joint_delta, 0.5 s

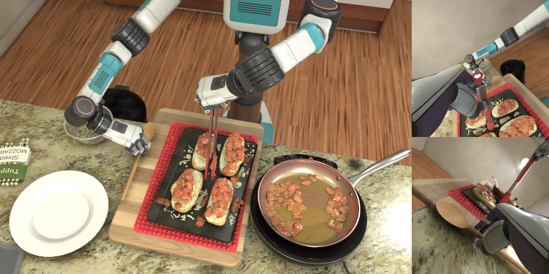R joints 59 34 -38 41 101 -94 -95, 586 -269 31, 0 26 -96, -3 96 26, 15, tips 15 32 122, 23 63 123, 6 62 122, -9 32 78, -19 33 71. L joints 102 4 -85 30 129 -93 -53, 599 -36 300, -24 -1 -97, 0 100 -1, 14, tips 15 -33 122, 24 -62 123, 5 -62 123, -8 -29 64, -17 -31 56. Torso joints 471. Camera 1311 89 1053, -62 -13 -78, -21 98 0

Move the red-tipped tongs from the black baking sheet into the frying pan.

R502498499494499499496499t500500500i500500500m500500500r500500500l500500500 L572556476603511574682486t500488496i499505499m500509496r500500499l500500501
